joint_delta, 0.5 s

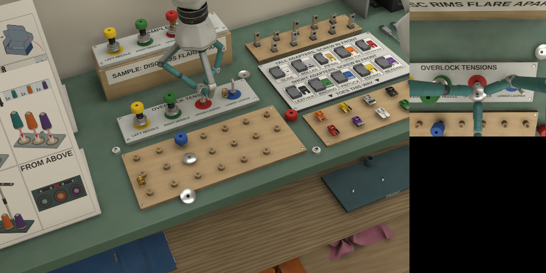R joints 31 114 -72 81 -58 56 -16, 245 -732 26, 0 0 -100, -93 38 0, 22, tips 0 -17 166, 15 8 167, -15 9 167. Torso joints 350. Base. Camera 368 112 732, -10 -71 -70, -97 22 -9

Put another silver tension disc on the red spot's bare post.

R498489490496500487499485t500503499i496498498m504498498 B500500500
